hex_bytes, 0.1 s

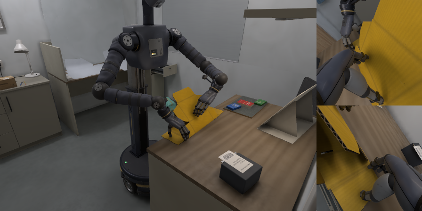R 97 604 880, 0 100 0, 97 0 -22, 65, tips 13 13 125, 21 90 126, 4 97 125, -12 96 122, -27 95 107. L 258 538 1058, -12 98 13, 75 1 67, 96, tips 16 12 123, 21 -106 124, 4 -106 125, -13 -107 122, -28 -104 102. Base. Camera 1442, 0 43 90, 100 1 0

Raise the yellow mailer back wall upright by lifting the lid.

8008008008008008004EF8007F480480080080080080080080080080080080080080980481A800800800014800800800800800800800800800800800800800800800800800800
